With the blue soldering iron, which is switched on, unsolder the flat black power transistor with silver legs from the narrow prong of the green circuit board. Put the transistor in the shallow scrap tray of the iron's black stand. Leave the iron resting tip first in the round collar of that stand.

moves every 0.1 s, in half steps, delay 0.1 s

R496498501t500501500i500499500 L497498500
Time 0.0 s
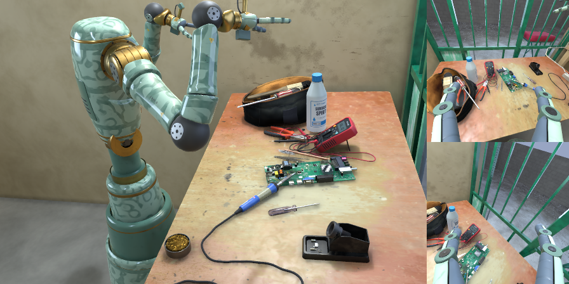C530 R532565486587530539548463420083t500451596i500549597e478606443 L482587573583537458455498411083t500550596i500451597e422624615

R497518500500496506500t500509500i500488500
R497548497499492514500t500512500
R495574494500488521500t500511500i500489500
R489592494500486524500t500509499i500490499
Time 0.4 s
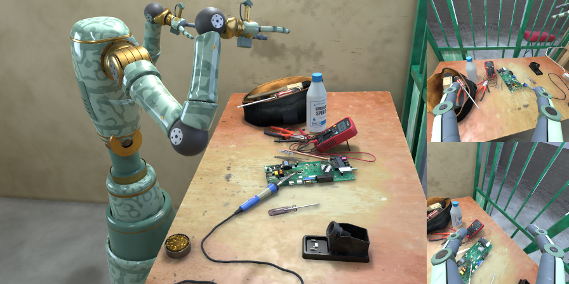C530 R532575485581539543556468423065t500461597i500537597e476613444 L482587573583537458455498411083t500550596i500451597e422624615

R487600491500488524500t500507500i500490500
R482602489501492523500t500506500i500496500
R478604487503494521500t500505500i500495500
R475602487501496520500t500499501
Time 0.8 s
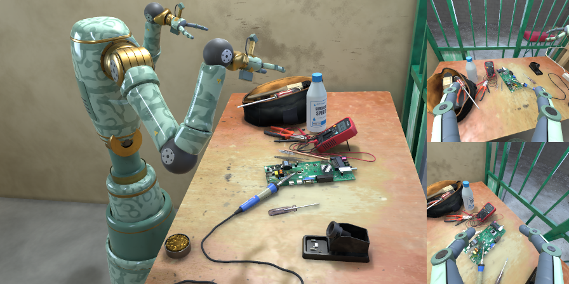C530 R530595483572550549565478427051t500468597i500530597e469624448 L482587573583537458455498411083t500550596i500451597e422624615

R473602484502498517500t500507500i500480496
R470600484502500517500t500501500i500499500
R467600483500502516500t500503499i500502500
R466600482499504514500
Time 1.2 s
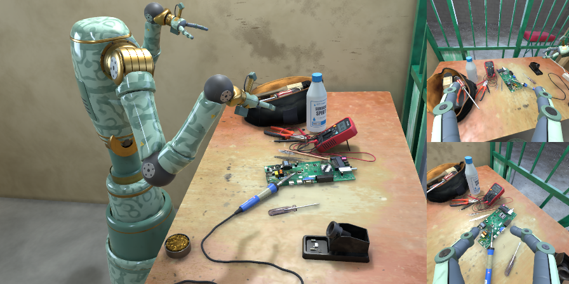C530 R523620479563559550568489427040t500472597i500523597e450638455 L482587573583537458455498411083t500550596i500451597e422624615

R465598480499504514500
R463598479499504514500
R460596479500506513500
R459592480499508511500
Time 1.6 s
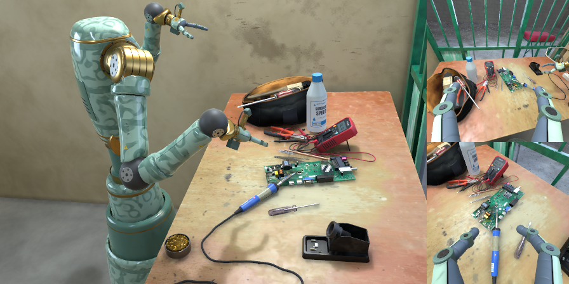C530 R516639475559565548567495426044t500472596i500527597e438642460 L482587573583537458455498411083t500550596i500451597e422624615

R462584480496506511500
R466574482496506511500
R471560485499506508500
R477546488500504506500
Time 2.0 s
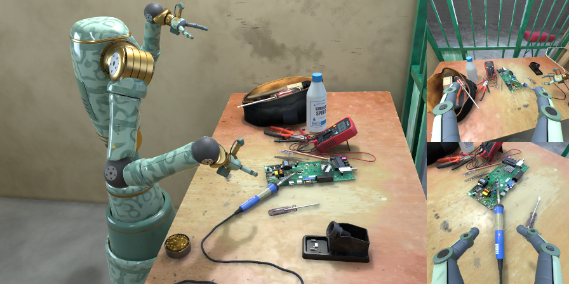C530 R508659471555571544563500422044t500472596i500527597e424643466 L482587573583537458455498411083t500550596i500451597e422624615

R485530492498502504500
R492512497
hold
hold
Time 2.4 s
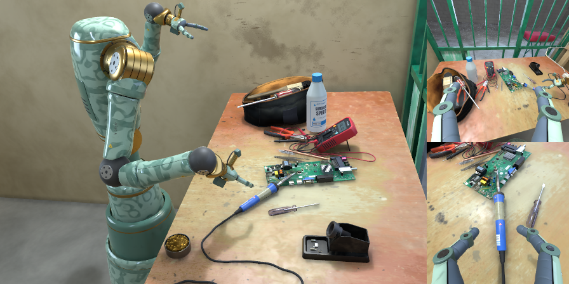C530 R506663470554572543562500421044t500472596i500527597e423643467 L482587573583537458455498411083t500550596i500451597e422624615

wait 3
R499496498
hold
R497498500
hold
hold
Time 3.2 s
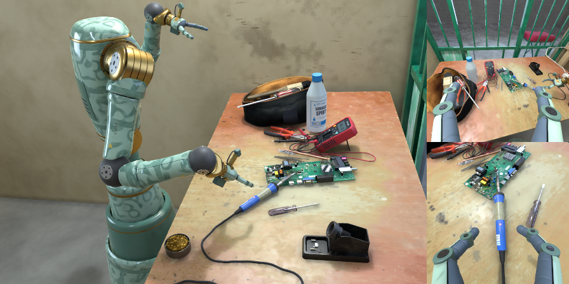C530 R506662470554572543562500421044t500472596i500527597e423643467 L482587573583537458455498411083t500550596i500451597e422624615

R501516502t500501500i500499500
R505534503t500509499i500486498
R510544505t500503500i500497500
R511550506t500512498i500483496
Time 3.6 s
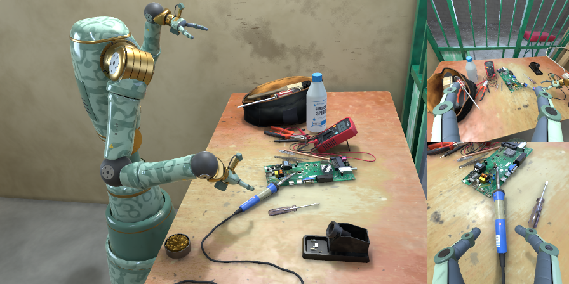C530 R507667470554572543562500421035t500476596i500522596e423643468 L482587573583537458455498411083t500550596i500451597e422624615

R511548509t500498501i500504501
R512542511
R513536509t500494501
R512528508
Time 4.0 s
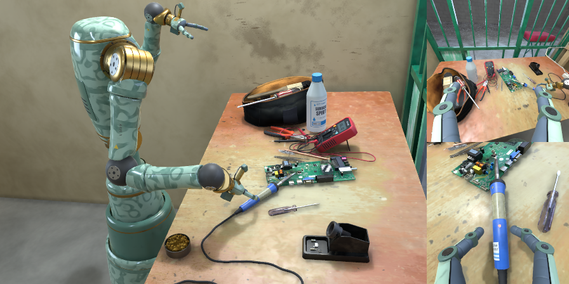C530 R510677472554572543562500421033t500477597i500521597e425645471 L482587573583537458455498411083t500550596i500451597e422624615

R509520508
R507514508
hold
hold
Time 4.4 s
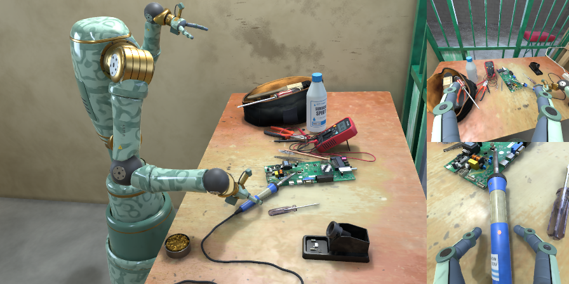C530 R512682474554572543562500421038t500475596i500524597e428647473 L482587573583537458455498411083t500550596i500451597e422624615

hold
R499500498t500505500i500495500
hold
Rt500505500i500495500
Rt500505500i500494500
